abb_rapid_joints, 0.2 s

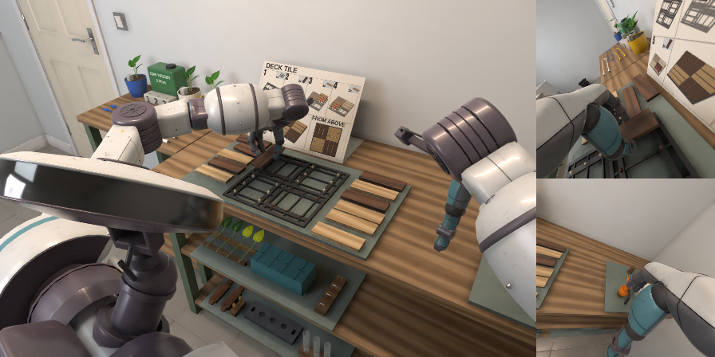R joints 135 61 -65 125 -105 105 -109, 645 -265 276, 0 0 -100, 97 -26 0, 119, tips 21 -14 152, 30 130 154, 6 130 155. L joints 132 47 -96 81 65 -114 127, 843 439 63, 0 2 -100, 16 -99 -2, 40, tips 22 -28 153, 30 -88 155, 6 -89 154. Torso joints 270. Base. Camera 56 -382 753, 56 59 -57, 70 -72 -6
T_ROB_R: MoveAbsJ [134.8,61.3,-64.8,124.7,-105.4,105.4,-109.0], vmax, fine, tool0;
T_ROB_R: g_MoveTo 119.0;
T_ROB_R: Set_thumb [21.3,-13.6,151.9];
T_ROB_R: Set_index [29.9,129.6,153.6];
T_ROB_R: Set_middle [5.7,130.3,154.5];
T_ROB_L: MoveAbsJ [132.4,46.8,-95.8,81.1,64.6,-113.7,127.0], vmax, fine, tool0;
T_ROB_L: g_MoveTo 39.8;
T_ROB_L: Set_thumb [21.6,-28.4,153.5];
T_ROB_L: Set_index [29.7,-88.1,154.7];
T_ROB_L: Set_middle [5.8,-88.9,154.3];
Set_torso [269.7];
Set_base [0.0,0.0,0.0];

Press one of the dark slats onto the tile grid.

T_ROB_R: MoveAbsJ [134.7,61.4,-64.8,124.8,-105.4,105.2,-108.9], vmax, fine, tool0;
T_ROB_R: Set_thumb [21.2,-13.5,151.9];
T_ROB_R: Set_index [30.0,129.5,153.6];
T_ROB_R: Set_middle [5.7,130.2,154.5];
T_ROB_L: MoveAbsJ [133.5,46.3,-98.6,80.5,66.2,-112.3,128.1], vmax, fine, tool0;
T_ROB_L: g_MoveTo 25.2;
T_ROB_L: Set_thumb [22.5,-40.5,151.4];
T_ROB_L: Set_index [29.5,-79.4,153.0];
T_ROB_L: Set_middle [5.8,-85.1,153.5];
Set_torso [271.1];
Set_base [0.0,0.1,0.0];
